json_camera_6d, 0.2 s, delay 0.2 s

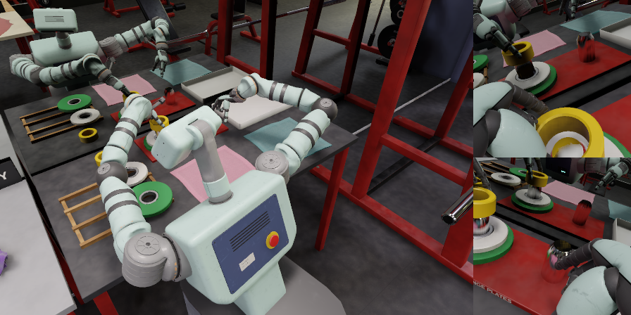R -76 -171 1347, -38 87 32, -61 -49 62, 61, tips 13 -10 103, 13 89 104, 5 37 63. L -321 -149 1334, 41 48 78, 61 49 -62, 49, tips 12 2 105, 12 -81 106, 5 -38 53. Base. Camera 840, -1 -78 -63
{"right": {"position": [-0.076, -0.171, 1.347], "rotation": [-0.698, -0.046, -0.715, -0.606, -0.494, 0.624], "gripper": 0.061, "thumb": [0.013, -0.010, 0.103], "index": [0.013, 0.089, 0.104], "middle": [0.005, 0.037, 0.063]}, "left": {"position": [-0.321, -0.149, 1.334], "rotation": [0.684, -0.724, 0.091, 0.607, 0.495, -0.622], "gripper": 0.049, "thumb": [0.012, 0.002, 0.105], "index": [0.012, -0.081, 0.106], "middle": [0.005, -0.038, 0.053]}, "base": [0.000, 0.000, 0.000]}

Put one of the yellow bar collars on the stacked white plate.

{"right": {"position": [-0.076, -0.171, 1.347], "rotation": [-0.698, -0.046, -0.715, -0.606, -0.494, 0.624], "gripper": 0.060, "thumb": [0.012, -0.010, 0.103], "index": [0.013, 0.089, 0.104], "middle": [0.005, 0.037, 0.063]}, "left": {"position": [-0.321, -0.120, 1.359], "rotation": [0.684, -0.724, 0.090, 0.607, 0.495, -0.622], "gripper": 0.033, "thumb": [0.014, -0.015, 0.106], "index": [0.014, -0.064, 0.107], "middle": [0.005, -0.038, 0.053]}, "base": [0.000, 0.000, 0.000]}
